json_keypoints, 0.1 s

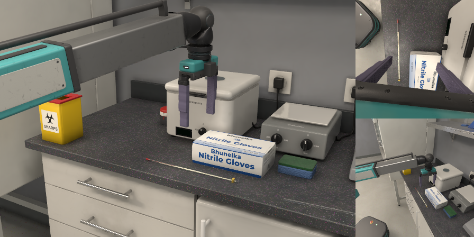R 459 -699 142, 1 0 -100, 63 -77 0, 128. Camera -605 -343 510, 91 -25 -32, -27 -96 0
{"arm": {"points": [458.6, -699.4, 261.7, 412.5, -641.7, 141.6, 506.2, -756.3, 141.7]}}

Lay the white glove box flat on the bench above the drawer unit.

{"arm": {"points": [431.8, -743.8, 246.5, 381.5, -689.4, 126.6, 481.0, -798.9, 126.5]}}
